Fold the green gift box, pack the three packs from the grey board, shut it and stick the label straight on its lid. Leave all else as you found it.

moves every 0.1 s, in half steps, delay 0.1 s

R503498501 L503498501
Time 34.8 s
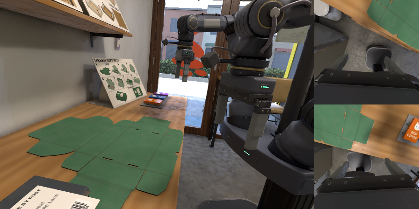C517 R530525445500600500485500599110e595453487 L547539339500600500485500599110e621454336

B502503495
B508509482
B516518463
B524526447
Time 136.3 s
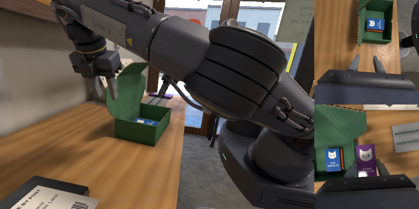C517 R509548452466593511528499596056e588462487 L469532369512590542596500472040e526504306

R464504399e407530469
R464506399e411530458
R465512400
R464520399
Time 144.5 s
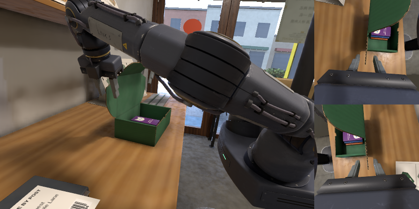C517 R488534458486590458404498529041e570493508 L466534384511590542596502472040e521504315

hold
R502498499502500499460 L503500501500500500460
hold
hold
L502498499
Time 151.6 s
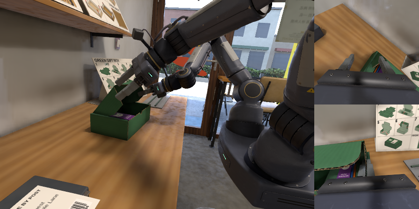C517 R484546447414544527530501595002e567468479 L473528379429570504473468591075e556465313

L492472511516474480500
L492472511517474481500
L491472512517474481500
L493474516516474480500
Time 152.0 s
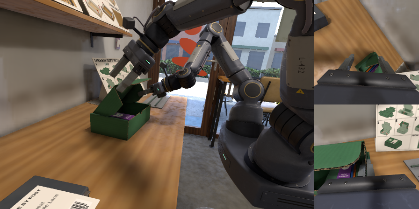C517 R484546447414544527530501595002e567468479 L471523381439579500452463580075e550467316

L496478523516472480500e462518526
L502484533516472480500e458518532
L507490542517474481500e461516537
L510492551517474481500
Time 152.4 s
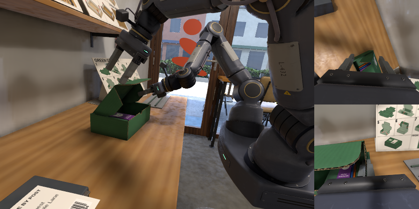C517 R484546447414544527530501595002e567468479 L470518385452588500433463564075e543470321

L511496553516474480500
L512496555516474480500
L510494556517474481500
L509494554515474482500
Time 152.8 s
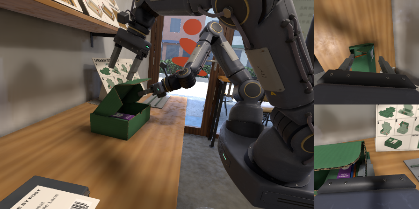C517 R484546447414544527530501595002e567468479 L472517398467594503415469543075e535473333

L512498555515476482500
L518516561511484487500e475520541
L519534560e480520534
L520542539e487514514
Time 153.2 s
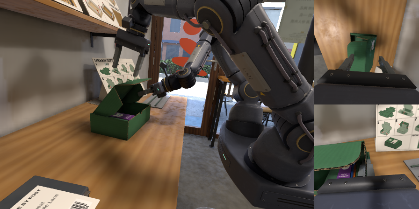C517 R484546447414544526530501595002e567468479 L474519410476597508407475528075e530477342

L517538514
L511524496
hold
hold
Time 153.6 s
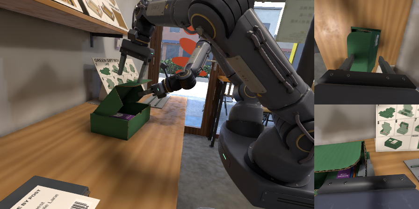C517 R484547447413542527530501596002e566469479 L477524413476597508407475528074e530477341

R500498500
hold
hold
R501500502500500500540
R501500502500500500540
